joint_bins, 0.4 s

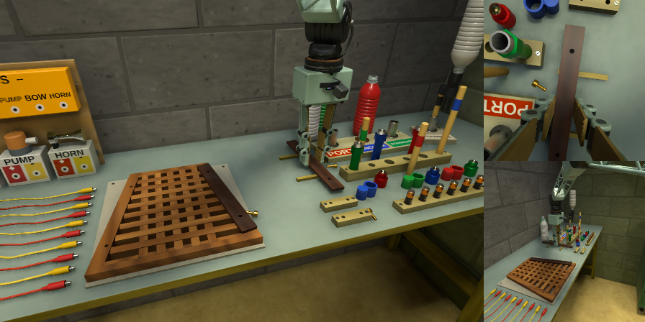R joints 44 74 50 0 56 -44, 782 -734 36, 0 0 -100, 1 100 0, 33. Torso joints 221. Base. Camera 152 -356 429, 84 -23 -50, -27 -96 -2

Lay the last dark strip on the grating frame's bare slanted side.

128 127 128 128 129 128 1 128 128 128 128
